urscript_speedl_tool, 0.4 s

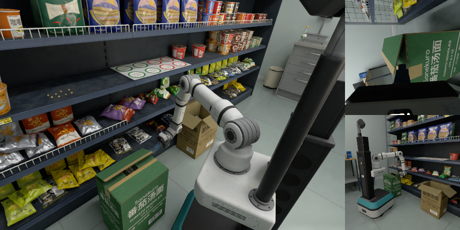R -58 848 925, -62 42 -66, 29 91 31, 0. Base. Camera 1330, 4 52 85, 100 -8 0

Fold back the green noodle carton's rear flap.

speedl(in_tool([-0.003, 0.007, 0.005, 0.00, 0.00, 0.00]), a=5)
rq_move(254)
set_base([0.000, 0.000, 0.000])
